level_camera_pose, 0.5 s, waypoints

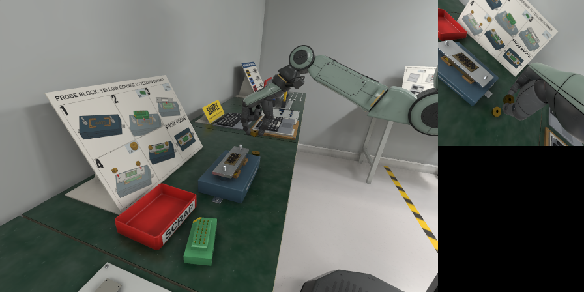R 127 249 706, 0 100 0, -97 0 23, 12, tips 19 33 149, 21 74 150, 9 54 76, -13 51 67. Camera 353, 1 40 91, 100 -3 0
R532562426500600500403500523012t500500500i500500500m500500500r500500500

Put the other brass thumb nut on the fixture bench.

R543573450500600500406500533000t501514497i502486496
